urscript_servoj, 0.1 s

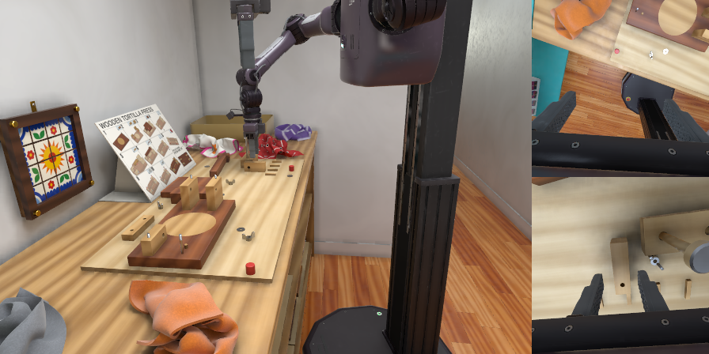R joints 88 72 -122 104 -57 -9 -44, 380 -377 906, 0 0 -100, -29 -96 0, 43. L joints -14 135 27 115 -75 42 137, 413 306 1262, 0 0 -100, 0 -100 0, 110. Torso joints 862. Base. Camera 439 1011 1279, -7 -94 -32, -100 9 -4
servoj([1.5371, 1.2642, -2.1361, 1.8187, -0.9898, -0.1507, -0.7650]) # right
rq_move(156) # right
servoj([-0.2376, 2.3515, 0.4754, 2.0084, -1.3087, 0.7258, 2.3958]) # left
rq_move(0) # left
set_torso([0.862])
set_base([0.000, 0.000, 0.0000])

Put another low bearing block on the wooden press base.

servoj([1.5164, 1.2511, -2.1393, 1.8024, -0.9669, -0.1525, -0.7685]) # right
set_base([0.000, 0.000, -0.0005])
